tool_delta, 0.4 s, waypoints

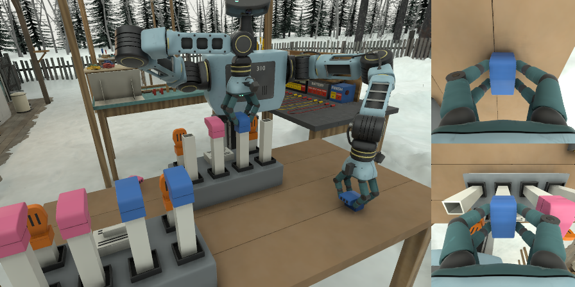R 68 251 770, -1 100 1, -92 0 -40, 34, tips 19 -24 130, 19 26 131, -19 25 131, -19 -25 131. L 389 466 626, 0 100 0, 40 0 -92, 34, tips 19 24 130, 19 -26 131, -19 -26 131, -19 24 131. Base. Camera 505, -2 40 92, 100 4 0

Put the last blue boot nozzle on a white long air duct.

R500500501500500500485t500510498i500483495m500483495r500516495 L501499490500500501485t500480492i500531486m500532486r500469487
